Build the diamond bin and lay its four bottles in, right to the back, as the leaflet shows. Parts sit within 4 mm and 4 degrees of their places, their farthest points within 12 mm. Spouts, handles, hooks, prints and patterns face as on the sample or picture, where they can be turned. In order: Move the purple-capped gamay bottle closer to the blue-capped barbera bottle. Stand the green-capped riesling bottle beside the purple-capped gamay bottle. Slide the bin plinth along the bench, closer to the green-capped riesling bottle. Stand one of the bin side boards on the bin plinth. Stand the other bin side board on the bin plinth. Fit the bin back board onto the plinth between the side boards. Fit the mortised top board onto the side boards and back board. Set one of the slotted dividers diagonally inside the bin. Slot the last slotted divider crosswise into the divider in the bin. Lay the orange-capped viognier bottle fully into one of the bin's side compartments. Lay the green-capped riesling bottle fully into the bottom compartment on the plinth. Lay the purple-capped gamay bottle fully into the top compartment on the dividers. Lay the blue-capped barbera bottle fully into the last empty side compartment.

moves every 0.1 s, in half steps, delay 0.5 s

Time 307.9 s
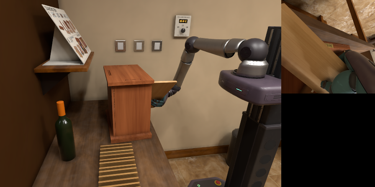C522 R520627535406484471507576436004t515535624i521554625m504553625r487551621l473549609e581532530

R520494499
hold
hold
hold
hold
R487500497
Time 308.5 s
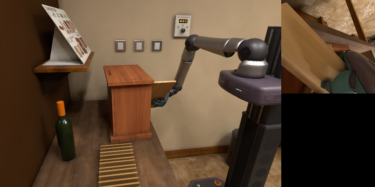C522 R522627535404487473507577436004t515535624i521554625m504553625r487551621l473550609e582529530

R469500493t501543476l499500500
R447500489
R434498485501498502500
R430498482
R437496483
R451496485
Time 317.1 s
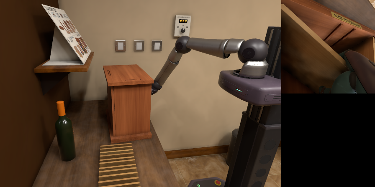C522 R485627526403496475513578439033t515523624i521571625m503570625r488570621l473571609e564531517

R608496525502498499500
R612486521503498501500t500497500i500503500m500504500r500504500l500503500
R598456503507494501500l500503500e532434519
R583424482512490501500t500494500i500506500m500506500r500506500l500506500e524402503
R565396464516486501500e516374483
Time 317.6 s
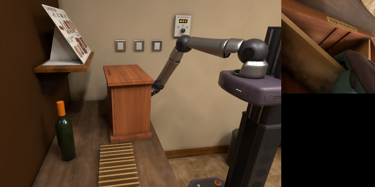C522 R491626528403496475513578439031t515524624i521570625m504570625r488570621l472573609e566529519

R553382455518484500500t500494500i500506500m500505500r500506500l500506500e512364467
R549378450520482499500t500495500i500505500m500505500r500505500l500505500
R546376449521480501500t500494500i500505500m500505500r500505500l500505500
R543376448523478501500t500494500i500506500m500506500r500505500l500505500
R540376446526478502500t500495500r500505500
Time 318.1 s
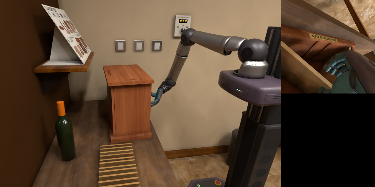C522 R512621530404497473514580442039t515520624i521574625m504574625r488575622l473577609e573518523

R533376442529476503500t500493500i500507500m500507500r500507500l501503500
R530378440532474501500t500495500i500504500m500504500r500504500l500503499
R524382438535470502500t500492500i500507500m500507500r500507500l500506498
R518390439538470503500t500496500i500504500m500504500r500504500
R512400440537470506500t500494500i500506500m500506500r500506500l499507497
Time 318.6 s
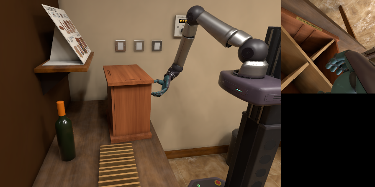C522 R522597520408502461521587456056t515511624i521582625m504583625r488583622l472586609e576490514

R505408444537470506500r500504500l499505498
R493414447537472506500t500495500i500504500m500505500r500505500l499505498
R481420449538472508500t500496500i500504500m500504500r500504500l499505498
R464426451538472508500r500503500l500504498
R451432453537472510500t500496500i500504500m500504500r500504500l500503498
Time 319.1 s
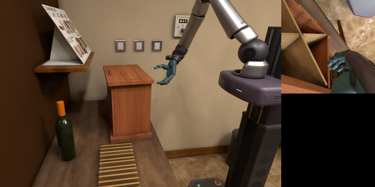C522 R528572508417512446526595482074t515502624i521591625m504591625r488592622l473592608e584464493

R432438456538472512500
R418446459537474515500t500497500i500503500m500504500r500503500l499504498
R404454462535474516500m500502500
R398464467532476515500
R410472474525482514500
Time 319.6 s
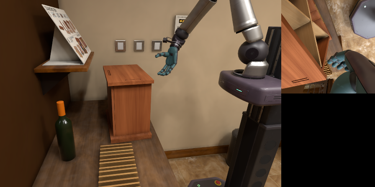C522 R527555496428526435522597514087t515496624i521598625m504598625r487598622l472598606e596451474

R430482482519486510500
R461490491
R483494498
R497498499501500502500
hold
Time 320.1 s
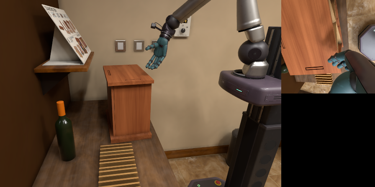C522 R507544487439538430506590544095t515492624i521602625m504602625r487602622l472600605e597449466

hold
hold
hold
R504498503
R505498504
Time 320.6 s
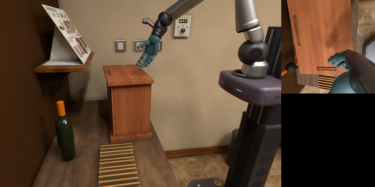C522 R500542485441540430501587550095t515492624i521602625m504602625r487602622l472600605e595450465

hold
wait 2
B501500500
B508496500
R503500501 B521489500
B536482500
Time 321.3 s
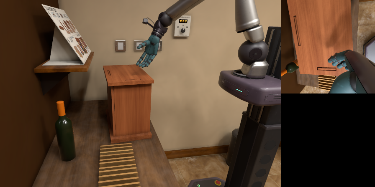C522 R500542486441540430501587550095t515492624i521602625m504602625r487602622l472600605e595450466

B546477500
B550476499
B546477499
B535483500
B520490501
hold
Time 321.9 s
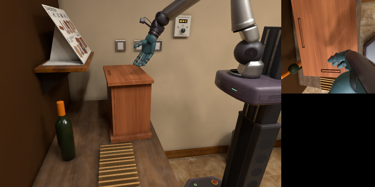C522 R494542488441540430500587550095t515492624i521602625m504602625r487602622l472600605e587450468

hold
hold
hold
hold
hold
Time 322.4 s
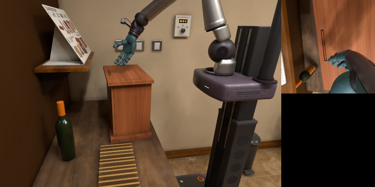C522 R469543495441540430501587549095t515492624i521602625m504602625r487602622l472600605e565449475

hold
hold
R502500490495504498500
R500502478487510497500
R497506459478516493500
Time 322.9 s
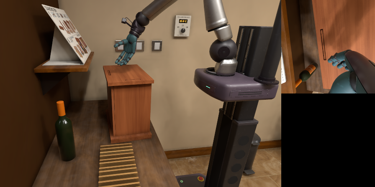C522 R471542495441540430501587550095t515492624i521602625m504602625r487602622l472600605e565450475

R496506444471522492500
R495508433466526491500
R495508429463528490500
R495508429461530491500
R495508429461530491500
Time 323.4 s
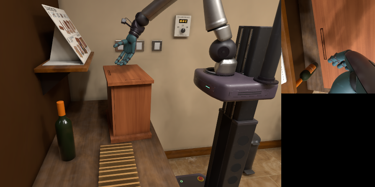C522 R470543494440539430502588547095t515492624i521602625m504602625r487602622l472600605e565450475

R493508429461530491500
R495508429463528490500
R495508429463528490500
R495508429463528490500
R494508431463528490500
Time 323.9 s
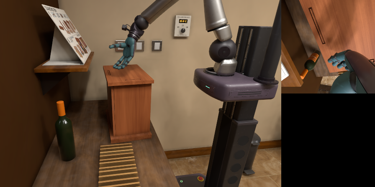C522 R468544480430527434515596524095t515492624i521602625m504602625r487602622l472600605e564450473

R495508433462528488500
R496508437462530488500
R499508437462530488500
R501510441464530487500
R500510444464530487500
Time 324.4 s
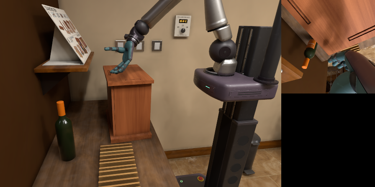C522 R465545466418516445524597493095t515492624i521602625m504602625r487602622l472600605e564450471

R500512448464530487500
R502512452466530486500
R504512455466530486500
R506512459466530486500
R508514462465530484500
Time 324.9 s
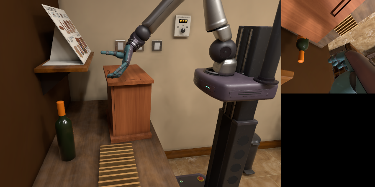C522 R464547453409511461527588461095t515492624i521602625m504602625r487602622l472600605e563450469

R507514465467530483500
R509514469466530482500
R509514469467530483500
R508514471467530483500
R508516471467530483500
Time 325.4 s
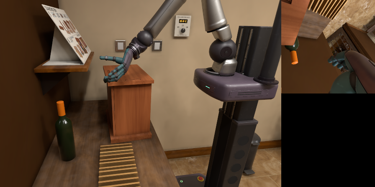C522 R463550443403512479523572435095t515492624i521602625m504602625r487602622l472600605e560451468

R507516474467530483500
R507516478467532483500
R507516478467532483500
R506516481467532483500
R507516483469532484500
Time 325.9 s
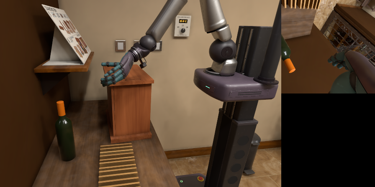C522 R464554436402521497514551415095t515492624i521602625m504602625r487602622l472600605e558452466

R506516486469534484500
R507516487469534484500
R506518490468534485500
R505518493469534487500
R506518495471532488500
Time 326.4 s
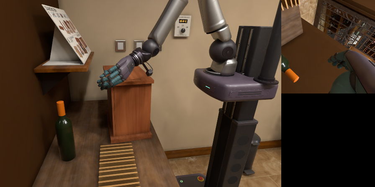C522 R465558432407534512498528404095t515492624i521602625m504602625r487602622l472600605e556453463

R504512495479524490500
hold
hold
hold
hold
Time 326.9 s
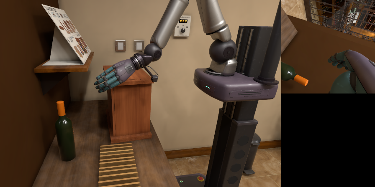C522 R467562429416549524476507403095t515492624i521602625m504602625r487602622l472600605e554454460

hold
hold
R500498504
hold
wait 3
R502504499489512497500
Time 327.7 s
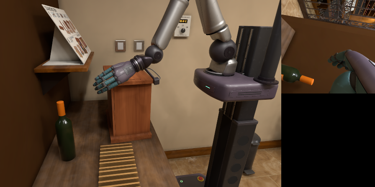C522 R467564429421554528466500406095t515492624i521602625m504602625r487602622l472600605e553455458

R504512498480522492500
R503516496472532490500
R502518499471536488500
R500520500469536489500
R500520500469536489500
R498520501469536489500e483512493
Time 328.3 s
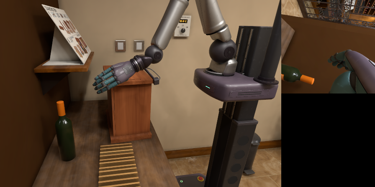C522 R467565429422556529463498407095t515492624i521602625m504602625r487602622l472600605e552455458

R496518502470538491500e483512493
R496518505470538491500
R494518505471538492500
R494518505471538492500
R492520506471538492500
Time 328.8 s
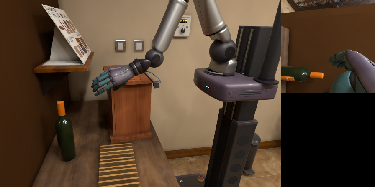C522 R467569428436569534440483422095t515492624i521602625m504602625r487602622l472600605e550457455

R489520506471538492500
R488520506469538493500
R486520507470538495500
R484518508470538495500
R481518507470538495500
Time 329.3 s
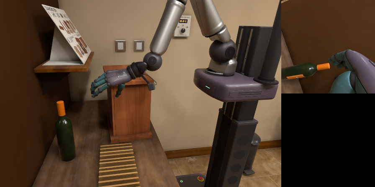C522 R466574429450580534420473446095t515492624i521602625m504602625r487602622l472600605e546460453

R479516507470538495500
R477518507472538494500
R476518510473536496500
R478514509476532497500
R480512508478528498500
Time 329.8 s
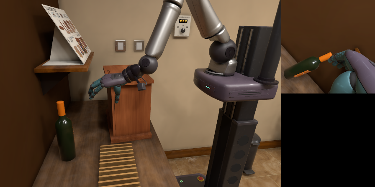C522 R463579430463589527408469477095t515492624i521602625m504602625r487602622l472600605e542463451

R477510507478526498500
R471512508477530499500
R462512513472534499500
R455512517470536498500
R450510521468536499500
